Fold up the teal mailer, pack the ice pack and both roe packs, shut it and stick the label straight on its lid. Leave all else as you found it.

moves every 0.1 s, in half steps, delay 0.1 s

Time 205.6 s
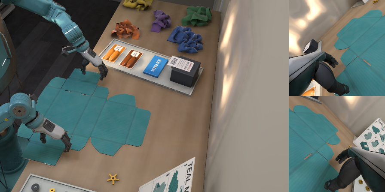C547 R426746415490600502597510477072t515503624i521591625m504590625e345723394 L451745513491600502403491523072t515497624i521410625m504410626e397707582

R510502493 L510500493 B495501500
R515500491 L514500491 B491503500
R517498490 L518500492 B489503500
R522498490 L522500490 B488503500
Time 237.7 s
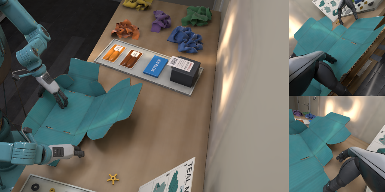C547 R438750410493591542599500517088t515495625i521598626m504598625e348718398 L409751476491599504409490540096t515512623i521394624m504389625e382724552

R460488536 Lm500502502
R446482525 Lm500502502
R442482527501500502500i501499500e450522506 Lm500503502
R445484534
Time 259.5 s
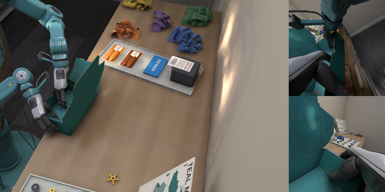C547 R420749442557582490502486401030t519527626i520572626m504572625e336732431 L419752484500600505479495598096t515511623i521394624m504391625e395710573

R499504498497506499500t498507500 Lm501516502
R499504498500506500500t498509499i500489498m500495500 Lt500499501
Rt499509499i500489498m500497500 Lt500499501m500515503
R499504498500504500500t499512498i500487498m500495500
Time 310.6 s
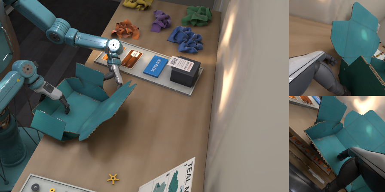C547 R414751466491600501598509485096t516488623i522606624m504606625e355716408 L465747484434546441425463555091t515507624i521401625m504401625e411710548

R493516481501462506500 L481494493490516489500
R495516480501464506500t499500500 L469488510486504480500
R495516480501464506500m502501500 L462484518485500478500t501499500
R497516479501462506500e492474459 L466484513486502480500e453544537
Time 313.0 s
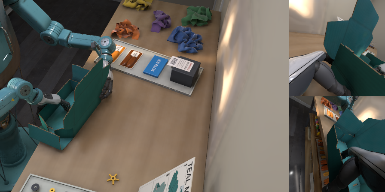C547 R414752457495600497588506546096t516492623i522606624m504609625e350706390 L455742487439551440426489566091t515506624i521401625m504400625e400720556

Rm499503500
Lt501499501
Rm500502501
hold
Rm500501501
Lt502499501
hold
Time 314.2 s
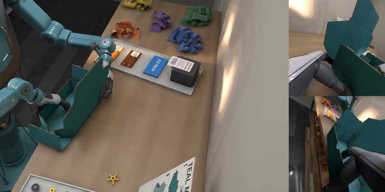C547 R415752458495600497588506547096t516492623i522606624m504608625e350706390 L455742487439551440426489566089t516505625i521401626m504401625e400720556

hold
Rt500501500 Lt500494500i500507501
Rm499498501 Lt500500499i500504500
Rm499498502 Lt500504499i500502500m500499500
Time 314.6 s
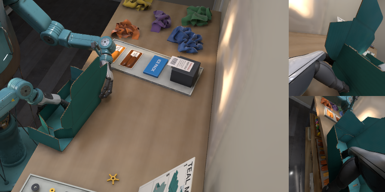C547 R415752458495600497588505547096t515492623i522606624m504608625e350706390 L455742486439551440426489566075t515494627i521405626m504405625e400720556

Lt500506499i500501500
Rm499498502 Lt500506499
Lt501505499i500501500m500499500
Rm499498501 Lt501504499i500501500
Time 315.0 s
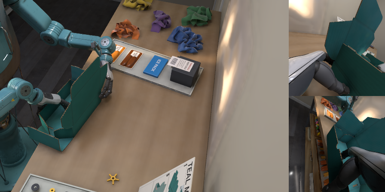C547 R415752458496600497588505547096t516492623i522606624m504607625e350706390 L455742486439551440426489567082t514500625i521403625m504404625e400720556

hold
Lt501502500i500501500
Rm499497501
hold
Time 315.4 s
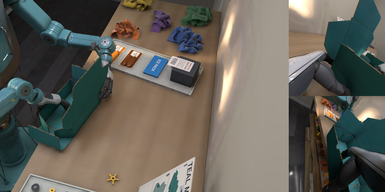C547 R415752458496600497588505547096t516492623i522606624m504607625e350706390 L455742486439551440426489567086t515503625i521402625m504403625e400720556

Lt500501500
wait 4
Rm500496501
hold
hold
hold
Rm499496502
hold
hold
hold
Rm499495501
hold
hold
Lm500499500
hold
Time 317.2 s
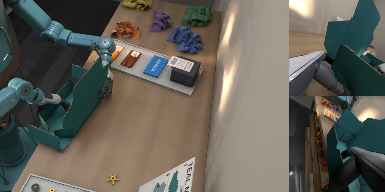C547 R415752458496600497588505547096t516492623i521606624m504607625e350706390 L455742486438551440426489567088t514505625i521402625m504402625e400720556

Rm500495502
hold
hold
Rm500494502
hold
hold
hold
hold
hold
hold
hold
hold
hold
Rm499494501
hold
hold
hold
hold
Rm499493502
hold
hold
Rm500493502
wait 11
Rm499492502
hold
hold
hold
hold
L497498503504496505500
Rm500492502 L494494505509492514500
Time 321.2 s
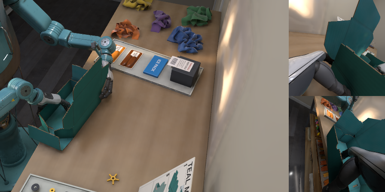C547 R415752458496600497588505547096t516492623i521606624m504606625e350706390 L455742487438551440426489566088t514505625i521402625m504402625e400720556

L497492503513494523500i500502501
L504490500515498528500
Rm499493502 L507488497517498532500m500502500
L506488495515496533500
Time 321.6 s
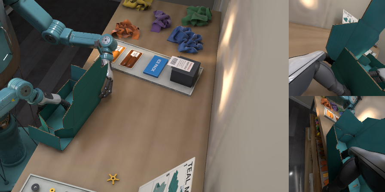C547 R415752458496600497588505547096t516492623i522606624m505606625e350706390 L454740487432546443427470562090t514505625i521401625m504400625e402719556

L505490496513490529500
L501492493512482525500
Rm499494501 L497496493508472516500
L492500493503466505500
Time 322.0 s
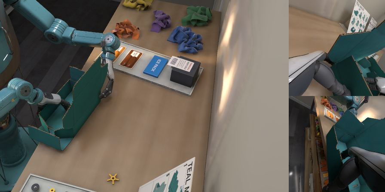C547 R415752458496600497588505547096t516492623i522606624m505606626e350706390 L455738486430537440430450551090t514505624i521402626m504399625e405716554

L488502492498464496500
L487504491496466491500
Rm499496501 L486508489498470486500e439534521
Rm500498501 L483512488500474480500e445526530
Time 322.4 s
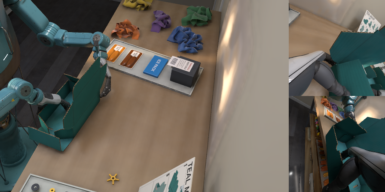C547 R415752458496600497588505547096t516492623i522606624m503603625e350706390 L454738485447538424418453533090t513507624i521403626m504401625e395723557

L483516488504482476500
Rm500501502 L484518490508488474500
L484518490514496474500
Rm501502502 L487518491517500475500
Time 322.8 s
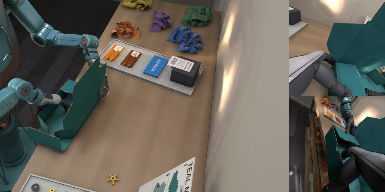C547 R415752457496600497588505547096t516492623i522606624m503602626e350706390 L451741483464551422408468522090t518507624i521403626m504401625e385728562

R497514497m501503501 L491514495511502482500
Rm501504501
Rm501504500 L497508499
Rm501505500
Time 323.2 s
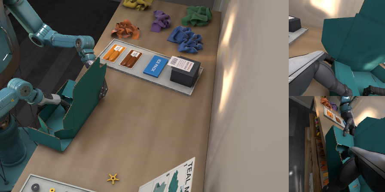C547 R415752457496600497588505546096t516493623i522606624m504603626e350706390 L450742482468557425406474521090t519506624i521403626m504401625e384728562

Rm501506500
hold
Rm501507500
hold
Rm500508499
hold
Rm500509499
Rt500499500 L500508500502500499500
Rt500496500 L503508503505490497500
Rt500496500m501509499 L507508506511476495500
Rt500497500m501510499 L511508506516468492500e479508497
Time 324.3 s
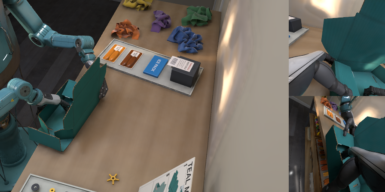C547 R415752457496600497588505546096t515490623i521606624m504604625e350706390 L451743483472559424405474515091t519508624i521403626m504401625e382729561

Rt500498500 L514508507518466492500i500498500m500499500e484506499
L512506508517466490500e487506495
Rm500507500 L510506507515466491500t497495501i500500499m500502500e489506494
Rt500501500m500504500 L503506505515472493500t497494501i500501500m500501500e491504495
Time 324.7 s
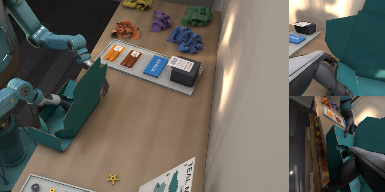C547 R415752457495600497588505546096t515487623i522606624m504610624e350706390 L454743484493569428403479489094t518510623i521401626m504401625e380730561

L496504506513480494500t497485503i500506501m500504500e493502499
Rm500503500 L492504506511486495500t498475503i500512502m500507500
Rm500502501 L491506504509488496500t498467502i500518501m500510500e493502503
Rm500500501 L491504504509488496500t498472500m500508500e498500505
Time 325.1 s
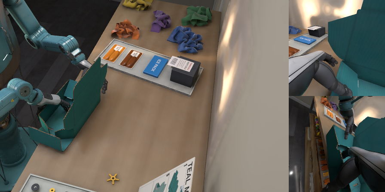C547 R415752457495600497588505546096t515488623i521606624m504612624e350706390 L453744486505574433405483474076t519500626i521410627m504407625e378730560

L492504506509488496500t498476498i500511500m500506500e498500505
Rm500495502 L491504504509488496500t498487499i500503500m500502500e498500501
Rm500494502 L491504504509488496500i500502500m500501500e497500499
Rm500492502 L491502504508486494500t499499500i500500499e493502494
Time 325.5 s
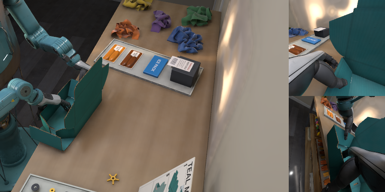C547 R415752457495600497588505547096t515488623i522606624m504614624e350706390 L451744486511578438407486466048t519481626i521421627m504414625e378730561

Rm499491502 L489504505506484495500t500496499i500504500m500506500e493504494
Rm499490502 L488506503506482495500t499496499i500507501m500508500e499500498
Rm499489502 L487506501508482494500t498495499i500508501m500508500e506498499
Rm500488502 L487508501508482494500t497497500i500505500m500503500e502500495
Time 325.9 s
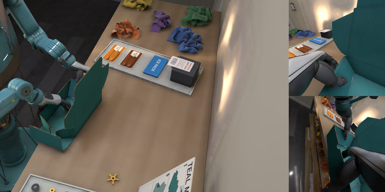C547 R415752457496600497588505547096t515488623i522606624m504612624e350706390 L449744487521580443411491455041t522478625i521425627m504418625e378731560

Rm500487502 L487508500508482494500t497494499i500507500m500505500e500502491
Rm500487503 L486508498508482494500t496499500i500501500m500499500e507498490
Rm500486503 L486508498508482494500t495493499i500505500m500506500e514496491
L488512499510480493500t494497500i500504499m500501500e506498484
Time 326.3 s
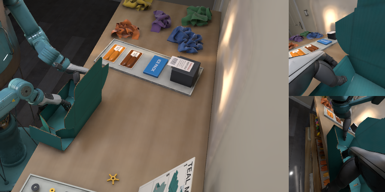C547 R415752458496600497588505547096t515488623i521606624m504608625e350706391 L447745487534581452419499441034t522475625i521428628m504423625e380730557

Rm500488502 L488516499514478491500t494492499i500509499m500507500e496502471
L488518499516476488500t495496499i500507499m500502500
Rm500488502 L488520499519474484500t496492498i500511499m500506500
L490516498515478489500t496495499i500509499m500502500
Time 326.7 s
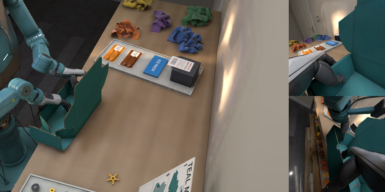C547 R415752458496600497588505547096t515488623i522606624m504608625e350706391 L445747488545582464429509430026t519471625i521432628m504428625e379730552

Rm501488502 L496512500507488497500t496491498i500512499m500505500
L500512504503494501500i499513498m500502500
L501512506503496501500t495489498i499517497m500504500
L501514506503496501500t495487498i499517497
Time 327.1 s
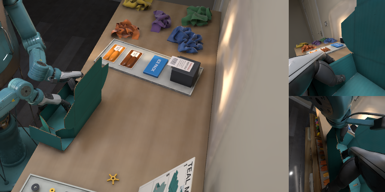C547 R415752457496600497588505547096t515488623i522606624m504606625e350706391 L444748488553581474438517423023t520470625i522433629m504433625e378731547

Rm500488503 L501514506501496502500t494483497i499520496m500505500
L501514506499496503500t494481496i498522495
Rm500489503 L503514507498498505500t494476494i497524493m500505500
L506512508494500511500t494474492i497526492
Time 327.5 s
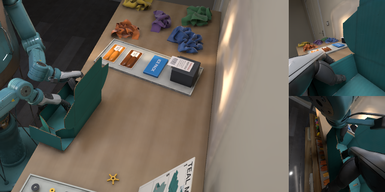C547 R415752458496600497588505547096t515488623i521606624m504606626e350706391 L444748488554580475440516421020t520472626i523435629m504437625e377731546

L506510508489502518500t494468490i497528490m500505500
L506506508488504521500t495464488i497528490m500503500
Rm500490501 L507504506487506519500t492473492i496528490m500501500
Rm500491501 L506502504491506513500t495485496i496516495m500505500
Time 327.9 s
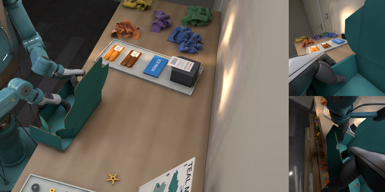C547 R415752458496600497588505547096t516488623i522606624m504605626e350706390 L445748489544583466439500421017t519474627i524441628m504442625e377731548

L503502501496504506500t496489497i497512497
Lt498490497i499509497m500505500
L497504499t498486497i499510497m500501499
Rm501492501 Lt500474493i498518494m500504498
Lt501463487i497525490m500507496
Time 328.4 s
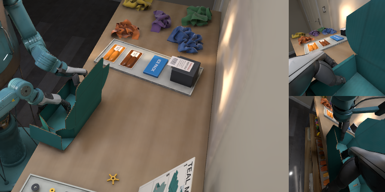C547 R415752458496600497588505547096t515488623i521606624m504605626e350706390 L446748490540583462438495422016t517475626i522442628m504445626e377731548

Rm501493501 Lt502457483i496530487m500510495
Rt499501499 Lt501459483
Lt502464485i497530486m501510495
Rt499502499m500494502 Lt502469486i497529486
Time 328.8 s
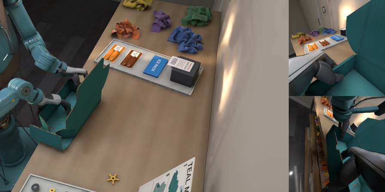C547 R415752457496600497588505547096t515488622i521606624m504604625e350706390 L446748490540584463438495422003t517465625i521445627m503448624e377731548

Rt499503500m500495502
Rt500504501
Rm500496502
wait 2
Rm500497501
Rt501500500
hold
Rm500498501
hold
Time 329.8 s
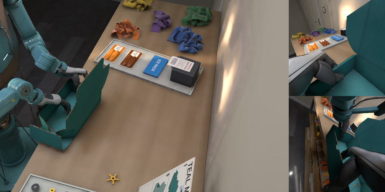C547 R415752457496600497588505547096t516492623i522606624m504605626e350706390 L446748490540584463438495422003t517465625i522445627m504448624e377731548

hold
Rm500499501
Rm500499502
hold
Rt499500500
Rm500500501
hold
hold
hold
Rm500501500
hold
hold
Rm500501501
hold
Rm500502501
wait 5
Lt500469486m500507496
hold
Rm501503500
hold
hold
Rm500503501
hold
hold
hold
Li496530485
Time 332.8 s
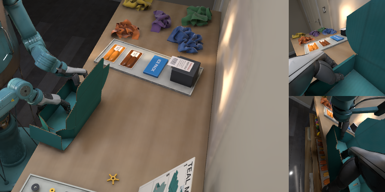C547 R415752457496600497588505547096t516492623i522606624m504606625e350706390 L446748490540584463438495422003t517465625i522445627m504449624e377731548

hold
Rm500504500
hold
hold
hold
hold
hold
hold
Rm500504500
hold
hold
hold
hold
hold
hold
hold
Rm499505500
hold
Lt499470487
hold
hold
Rm500505500
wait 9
L499504498
L499508498
L498510496
L498512496
hold
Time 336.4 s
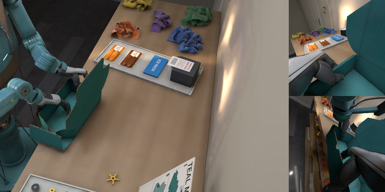C547 R415752457496600497588505547096t516492623i522606624m504607625e350706390 L446748490541583463438495422003t517465625i522445627m504449624e377731548

Lt499477491i497523490m501505498
Lt499492498i499508498m500502500
Lt500501500i500499500m500499500
Lt500501500i500499500
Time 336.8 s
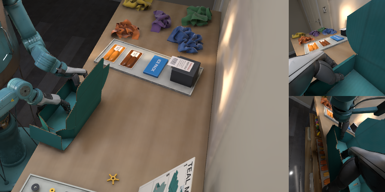C547 R415752457496600497588505546096t516492623i521606624m504607625e350706390 L446748490541583463438495422005t517466625i522445627m504448625e377731548

Lt499502500i500497501m500498500
Rm501504500 L500506496i500498500m500498500
Lt499501500i500498500m500498500
Li500498499
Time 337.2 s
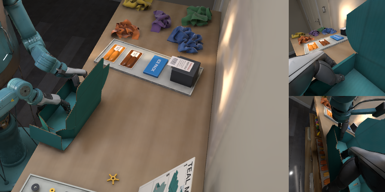C547 R415752457496600497588505546096t516492623i522606624m504607625e350706390 L445749490540584463437495422010t517469625i522443627m504445624e377731548

Rm501504501 Li500498499
Li500497499
Rm500504501 Lt500501500i500494499m500499500
Lt499500499i500492495m500497500
Lt499498499i500490496m500496500
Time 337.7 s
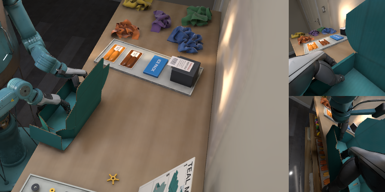C547 R415752457496600497588505546096t516492623i521606624m504606626e350706390 L445749489540584462437495422012t517469625i522439627m504445624e377731548

Li500499499m500496501
Lt499501500i499501502m500495501
Li499504502
Rm500505499 L502500499t499504500i500500501m501495501
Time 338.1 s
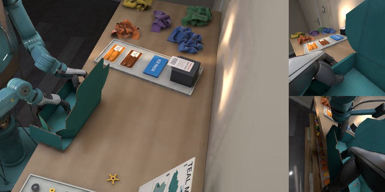C547 R415752457496600497588505546096t516492623i521606624m504606626e350706390 L445749489540584462437495423016t516468625i521436625m504439625e377731548

L502498499i500499500m501496500
hold
Lm500499500
Rm500504500 Lt500502500i500498500m500498500
Lt500503500i500497500m500497500
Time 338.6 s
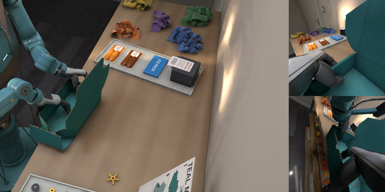C547 R415752457496600497588505546096t516492623i522606624m504607625e350706390 L445749489540584462437495423022t515471624i521435625m504435625e377731548

L502500499
hold
hold
hold
hold
hold
hold
hold
hold
Rm500503500
Rm500503501
hold
hold
Rt500501500
hold
hold
hold
hold
hold
hold
hold
hold
Rm500504500
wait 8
Rm500503499
hold
hold
L501490502500506500500t500501500i500499500m500499500e510498508
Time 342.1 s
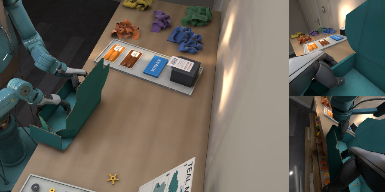C547 R415752457495600497588505546096t516493623i522606624m504607624e350706390 L445749489540584462437495423027t515474625i521432625m504432625e377731548

Rm500503501 L501472502500514500500t501500500i500500499m499500500e516496517
L501458502503522501500t500503500i500497500m500497500e522494519
L502452499507528501500t500501500i500499500m499500500
Rm500503501 L502452499509532500500t500504500i500496500m500496500
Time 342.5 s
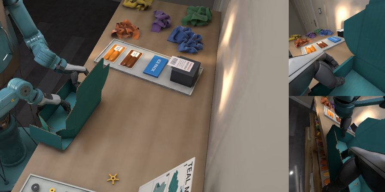C547 R415752457495600497588506546096t516493623i521606624m504607625e350706390 L445742489535584459428496430030t515475625i521431625m504430625e381730552

L504452500509534500500t500501500i500499500m501500500
L512460501512534503500t500504500i500496500m500496500
Rm500503501 L524472504513534505500t500501500i500500501m500499500
L531488505514530507500t500503500i500497500m500497500
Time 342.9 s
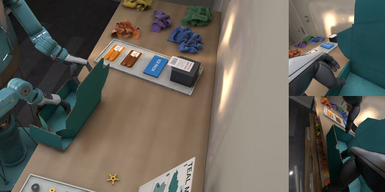C547 R415752457496600497588505546096t516493623i521606624m504607625e350706390 L445734489526587459415500447034t515477624i521429625m504429625e386728555

L535500508517528508500
L529512506512520508500
L517520503506510504500e513492514
L504524500
